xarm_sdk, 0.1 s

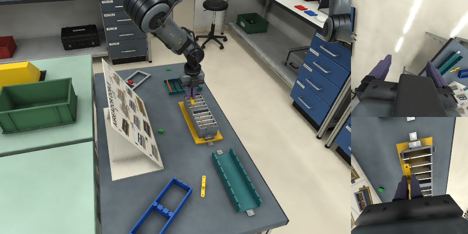R -66 -319 958, 0 0 -100, 32 95 0, 11. L 461 -53 1154, 0 0 -100, 0 -100 0, 94. Base. Camera 625 -867 1631, -61 42 -67, 55 83 1
right.set_servo_cartesian([-66.1, -319.2, 958.4, -179.9, 0.1, 161.5])
right.set_gripper_position(102)
left.set_servo_cartesian([460.9, -52.6, 1153.9, -180.0, 0.0, 0.0])
left.set_gripper_position(850)
base.move(0.0, 0.0, 0.0)

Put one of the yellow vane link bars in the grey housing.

right.set_servo_cartesian([-72.3, -307.4, 952.4, -179.9, 0.0, 161.4])
right.set_gripper_position(0)
left.set_servo_cartesian([461.0, -52.7, 1154.1, -180.0, 0.0, 0.0])
